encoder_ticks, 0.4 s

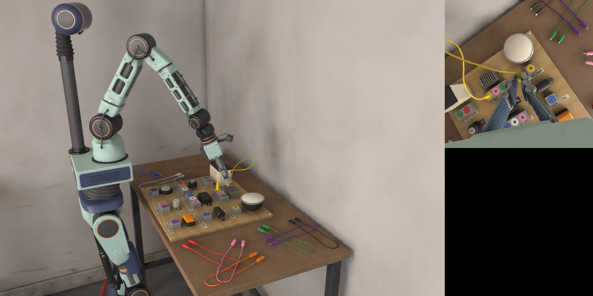R joints 33 24 0 124 29 12 -42, 456 -252 151, 36 -12 -93, -33 -95 0, 11. Torso joints 450. Base. Camera -202 -1692 873, 38 86 -35, 91 -41 -1
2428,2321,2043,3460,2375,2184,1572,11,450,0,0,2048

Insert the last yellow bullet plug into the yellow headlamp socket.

2763,2409,2379,3519,2406,1922,1477,0,450,0,0,2048
